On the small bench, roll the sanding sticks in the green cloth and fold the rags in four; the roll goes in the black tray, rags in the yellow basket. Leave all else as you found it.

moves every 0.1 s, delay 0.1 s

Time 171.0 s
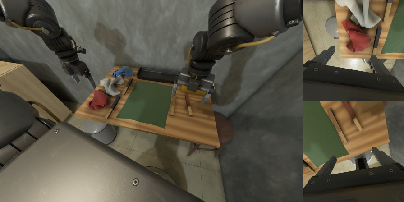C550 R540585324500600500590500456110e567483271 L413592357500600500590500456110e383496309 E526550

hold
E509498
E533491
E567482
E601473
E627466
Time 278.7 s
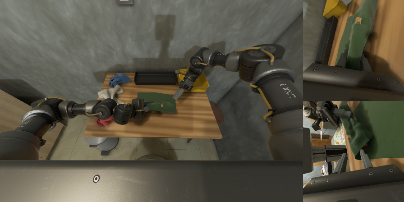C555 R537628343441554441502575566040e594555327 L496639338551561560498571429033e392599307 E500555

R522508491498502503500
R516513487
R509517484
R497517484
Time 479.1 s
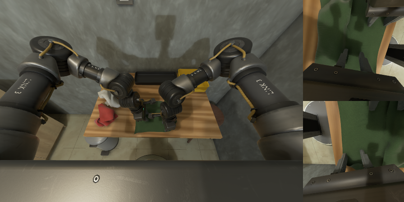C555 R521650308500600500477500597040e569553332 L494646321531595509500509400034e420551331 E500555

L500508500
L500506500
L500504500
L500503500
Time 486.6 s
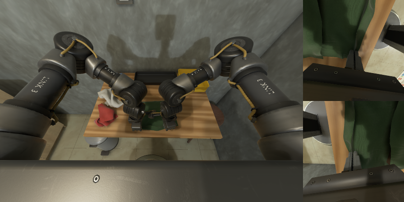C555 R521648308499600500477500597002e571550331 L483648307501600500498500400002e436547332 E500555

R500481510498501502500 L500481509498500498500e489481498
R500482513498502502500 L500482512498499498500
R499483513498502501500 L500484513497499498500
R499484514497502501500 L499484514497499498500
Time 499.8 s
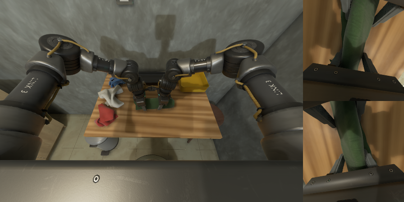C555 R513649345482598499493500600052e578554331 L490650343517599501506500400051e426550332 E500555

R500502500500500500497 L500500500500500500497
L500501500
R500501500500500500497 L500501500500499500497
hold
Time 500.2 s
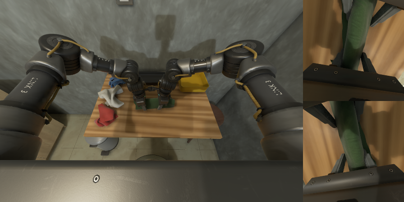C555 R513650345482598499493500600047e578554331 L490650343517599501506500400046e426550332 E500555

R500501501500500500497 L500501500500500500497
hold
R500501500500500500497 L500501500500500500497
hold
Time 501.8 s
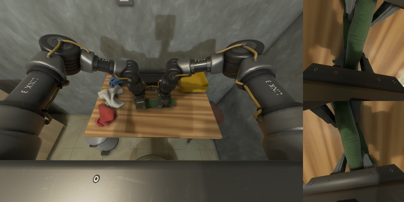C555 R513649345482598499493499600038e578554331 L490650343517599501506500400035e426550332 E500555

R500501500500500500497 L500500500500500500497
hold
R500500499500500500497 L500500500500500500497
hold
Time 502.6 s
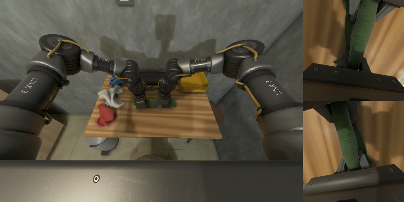C555 R513649345482598500493499600027e578554331 L490650343517599500506499400025e426550332 E500555

R500501500500500500497 L500500500500500500497
hold
R501501500500500500497
hold
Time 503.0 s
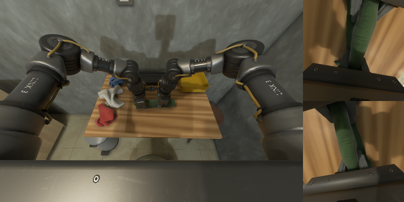C555 R513649345482598500493499600024e578554331 L490650343517599500506499400023e426550332 E500555

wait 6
R500501500500500500497 L500500500500500500497
R500501500500500500497 L500500500500500500497
R501501500499500499497 L500500500500500500497
R501501500499500499497 L500500500500500500497
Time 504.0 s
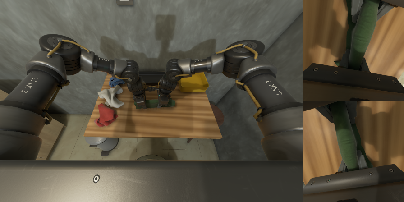C555 R513649345482598500493499600023e578554331 L490650343517599501506500400023e426550332 E500555

R500501500500500500497 L500500500500500500497
R500501500500500500497 L499500500500500500497
R501500500500500500500 L500500500500500500497
R501499500500500500497 L500499500500500500497
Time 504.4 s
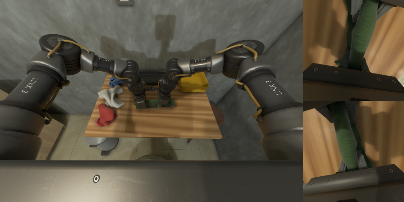C555 R513649345482598499493500600023e578554331 L490650343517599501506500400023e426550332 E500555

R500498500500500500497 L500497500
R500495500500501500500 L499494500500500500497
R500491500500501500497 L499491500500500500497
R501488500500501500497 L500488501500501500497
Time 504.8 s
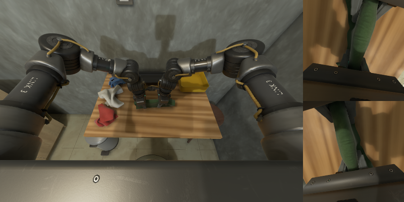C555 R513648345482598499494500600023e579553330 L490648343517599501506500400023e426549332 E500555

R501486500500501500497 L500486501500501500497
R501485501500501500497 L501485502500501500497
R501485502500501500497 L501486503500501500497
R502486504500502500497 L501486505500502500497
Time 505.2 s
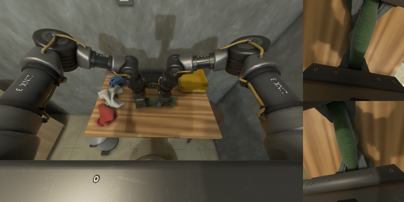C555 R513643345482598499495500600022e579550330 L490644344517599501505500400022e426546332 E500555

R502486505500502500500 L501486507500502500497
R503486506500502500497 L502486508500502500500
R503486507500502500500 L502487508500503500497
R503487507500503500500 L502487509
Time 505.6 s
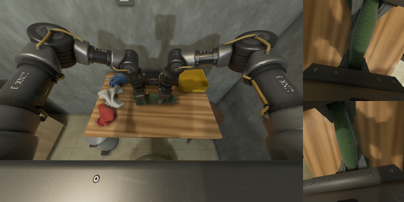C555 R514638347482598500497500600022e580547330 L491638346517599500502500400022e426542331 E500555

R502487507 L502487508499502500500
R502488506501502500497 L502488508500502500500
R502490505500502500500 L502490506500502500500
R502494503 L501494504
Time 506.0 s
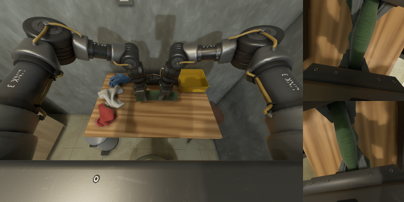C555 R515632350482598501501499600022e581543330 L492633350517599500499500400022e428538331 E500555

R501496502 L501496503
hold
hold
hold
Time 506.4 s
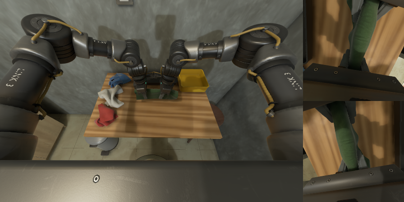C555 R515631351482598500502500600022e581542330 L492631351517599499498500400022e428538331 E500555

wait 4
B502500500
B504500500
B505500500
B506500500
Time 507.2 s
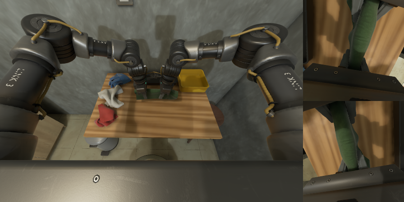C555 R515631351482598501502500600022e581542330 L492631351517599499498500400022e428538332 E500555

B508500500
B509500500
B510500500
B510500500
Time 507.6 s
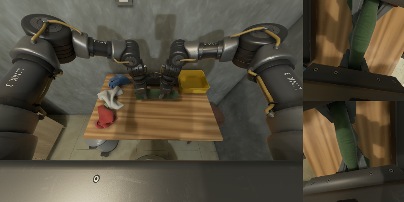C555 R515631351482598501502500600022e581542330 L492631351517599499498500400022e428538331 E500555

B511500500
B511500500
B511500500
B510500499
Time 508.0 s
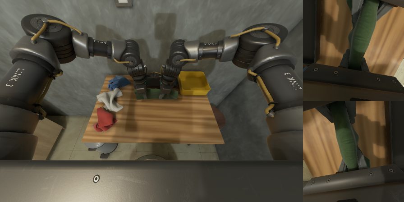C555 R515631351482598500502500600022e581542330 L492631351517599499498500400022e428538331 E500555

B509500499
B508500500
B507500500
B506500500
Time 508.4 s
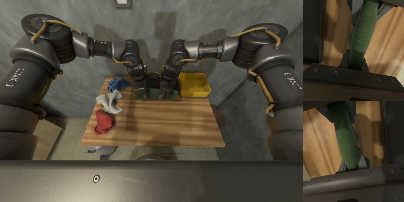C555 R515631351482598500502500600022e581542330 L492632351517599499498500400022e428538331 E500555

B504500500
hold
B501500500
B502500500
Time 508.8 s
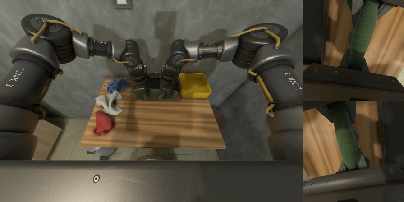C555 R515631350482598500502500600022e581542329 L492632351517599499498500400022e428538331 E500555

B503500500
B504500500
B506500500
B508500500
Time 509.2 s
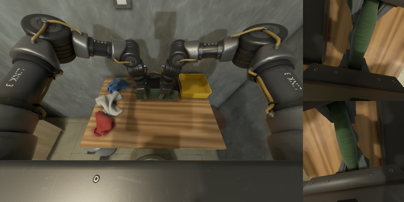C555 R515631351482598500502500600022e582542330 L492632351517599499498500400022e428538331 E500555

B509500500
B509500500
B510500500
B511500500
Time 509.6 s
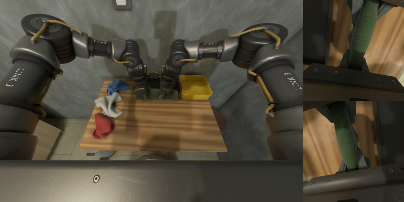C555 R515631351482598500502500600022e581542330 L492632351517599499498500400022e428538331 E500555

B511500500
B511500499
B510500499
B509500500
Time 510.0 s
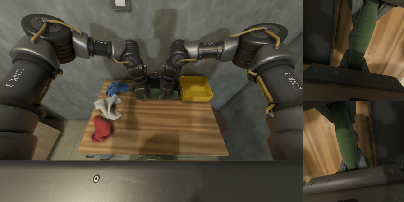C555 R515631351482598500502500600022e582542330 L492632351517599499498500400022e428538331 E500555

B508500500
B507500500
B505500500
B503500500
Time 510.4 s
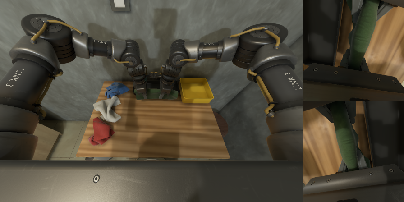C555 R515631351482598500502500600022e582542330 L492632351517599499498500400022e428538331 E500555

hold
B502500500
B504500500
B505500500
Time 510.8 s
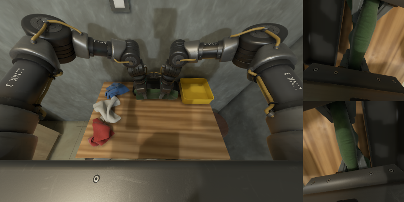C555 R515631351482598501502500600022e581542330 L492631351517599499498500400022e428538331 E500555

R500500501 B504500500
hold
hold
hold
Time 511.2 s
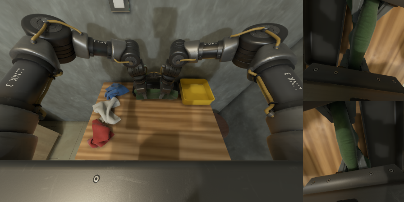C555 R515631350482598500502500600022e581542329 L492632351517599499498499400022e428538331 E500555

hold
hold
hold
hold
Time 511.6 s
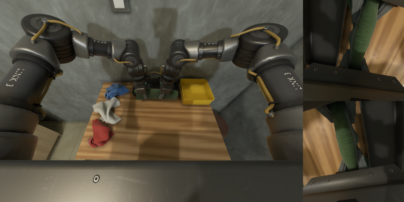C555 R515631351482598500502500600022e581542330 L492631351517599499498500400022e428538331 E500555

hold
R500500502 L500500502
R500500506 L500500506
R501501512 L500501512
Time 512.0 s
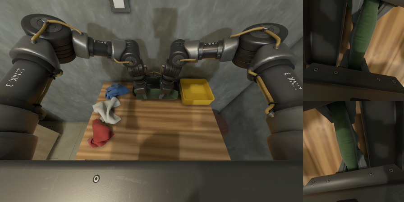C555 R515631351482598501502500600022e581542330 L492632352517599499498500400022e428538331 E500555

R501502517 L501502517
R501502520 L501502520
R501502521 L501502522
R501502521 L501502522
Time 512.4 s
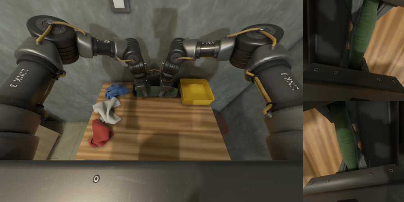C555 R515632357482598500502500600022e579543330 L492632357517599499498499400022e431539331 E500555

R501504521 L501504521
R500508519 L500508519
R500512517500500500500 L500512517
R501516514499500500500 L500516514499500500500
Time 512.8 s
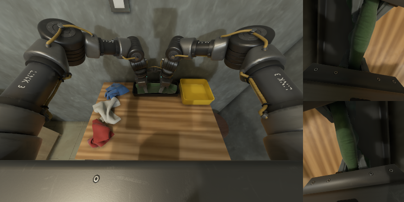C555 R515634365482598500502500600022e575545331 L493634366517599499498499400022e435541332 E500555

R501517511 L501518511
R500518508498500500500 L500518509498500500500
R500516508 L500516508
R500512507499500500500 L500511507499500500500
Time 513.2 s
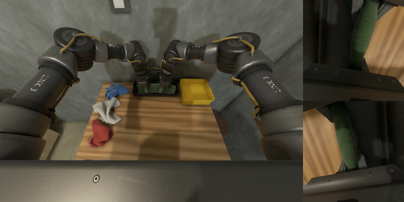C555 R516640370482598498502502600022e570549331 L493641370517599497498497400022e440547332 E500555

R500507506499500500500 L500507506499500500500
R500504506 L500504506
R500504505499500500497 L500505505
R500505505 L500505505
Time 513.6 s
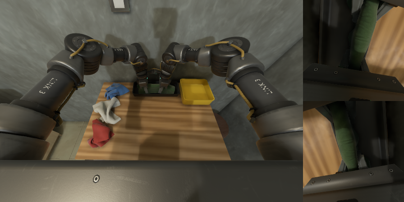C555 R516644373482598496502504600022e566553331 L493644373517598495498496400022e444550332 E500555

R500505506500500500497 L500505505499500500500
R500505506500500500497 L500505506
R501505505499500500500 L500505505499500500500
R501505502 L500505502499500500500
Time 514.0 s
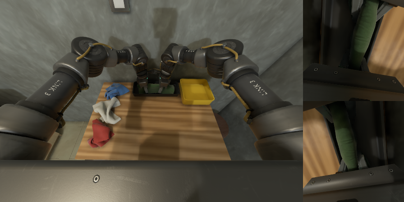C555 R516646375482598496502505600022e563554331 L493647375517598495498495400022e448553331 E500555

R500505498498500500500 L500505498498500500500
R500504495498500500500 L499504495498500500500
R499504494498500500500 L499503494498500500500
R499503495 L499503494498500501500
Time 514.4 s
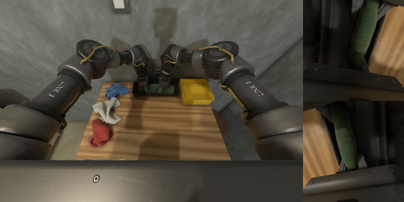C555 R516647375482598494502507600023e561556332 L493648376517598493498493400023e449554331 E500555

R499502496499500500500 L499503495
hold
R499501497499500500500
R499501498
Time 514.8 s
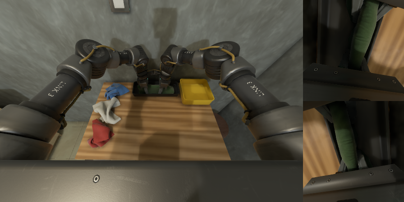C555 R516648373482598493502508600023e562556331 L493648374516598492498492400023e449554331 E500555

hold
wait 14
R500500500500500500510 L499501499499500500510
R500499501 L499500500
R500499502 L499500501
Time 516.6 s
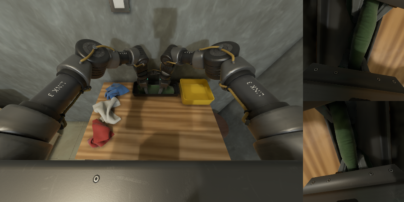C555 R516648373482598492502508600025e562556331 L493648374516598492497492400023e449554331 E500555

R499498503499500500509 L500499503499499500508
R500498504500500500500 L500498504500499500500
R500497505501500500508 L500498504501500500509
R500497506 L500497505
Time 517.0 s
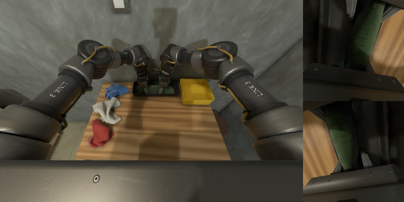C555 R516647374482598492502509600042e560556331 L493648375517598491498491400041e451555331 E500555

R500496506501500500509 L500496506501500500508
R500496506502500500500 L500495506502500500500
R500495506503500500509 L500495506503500500509
R500495506503500500500 L500495506503500500500
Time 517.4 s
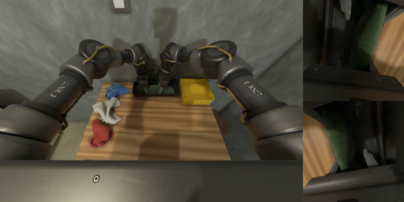C555 R516646377482598494502507600059e560555331 L493646377517598493498493400058e451554331 E500555

R500495506502500500500 L501495506502500500500
R500497504
R500499502501500500500 L500498502501500500500
hold
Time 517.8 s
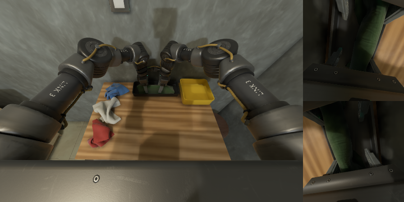C555 R516644379482598497502504600068e560554331 L493645379517599495498496400067e452553331 E500555

hold
hold
hold
hold
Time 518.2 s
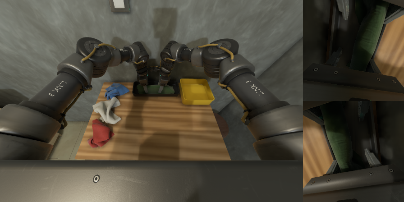C555 R516644379482598497502503600068e560554331 L493644380517599496498496400067e451553331 E500555

hold
R500498497501500500500 L500499497501500500500
R500496495502500500497 L500497495502500500497
R500492494502500500497 L500492494502500500497
R500489495502500500500 L500488495502500500497
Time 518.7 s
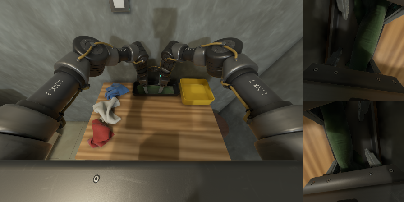C555 R516643378482598499502501600067e563552331 L493643378517599498498498400064e447551331 E500555

R500487496503500500497e512486500 L500487496502500500497
R500488497503500500497 L500489497503500500500
R500493499502500500500 L500493500503500500497
R500496503502500500497 L500497503
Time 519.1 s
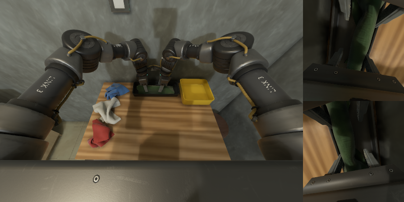C555 R516639377482598503502498600062e567548332 L493639377516599502498502400058e443547332 E500555

R500499507 L500499507501500500497
R500500509 L500500509
R500501509501500500500 L500501509501500500500
R500501508502500500500 L500501508502500500500
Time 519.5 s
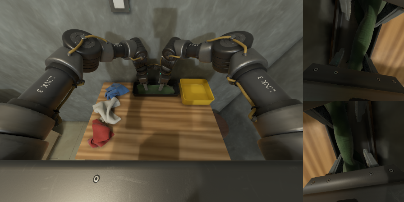C555 R516639379482598504502496600059e566548331 L493639380516599503498503400055e445547332 E500555

R500501508 L500502507
R500502506501500500505 L500502507501500500509
R500503505501500500500 L500503506501500500500
R500503504502500500513 L500502504502500500517
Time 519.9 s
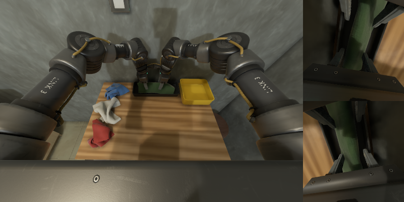C555 R516639382482598506502494600062e564550331 L493640383517599504498505400055e447549332 E500555

R500502504 L501501503
L500501502
R500500501
L500500501
